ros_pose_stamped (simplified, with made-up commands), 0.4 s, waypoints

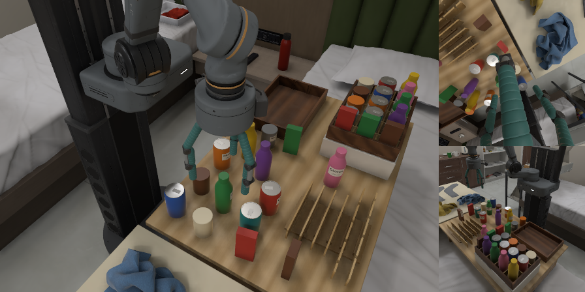R 480 -196 1046, 0 0 -100, 21 -98 0, 109. Base. Camera 719 -603 1562, -38 62 -69, 85 53 0
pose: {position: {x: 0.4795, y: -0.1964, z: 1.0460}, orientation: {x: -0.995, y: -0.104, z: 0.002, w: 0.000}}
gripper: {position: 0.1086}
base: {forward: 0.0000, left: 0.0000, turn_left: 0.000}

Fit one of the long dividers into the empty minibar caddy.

pose: {position: {x: 0.5512, y: -0.1520, z: 1.0029}, orientation: {x: -0.957, y: -0.289, z: -0.004, w: -0.003}}
gripper: {position: 0.0889}
base: {forward: 0.0000, left: -0.0001, turn_left: 0.000}
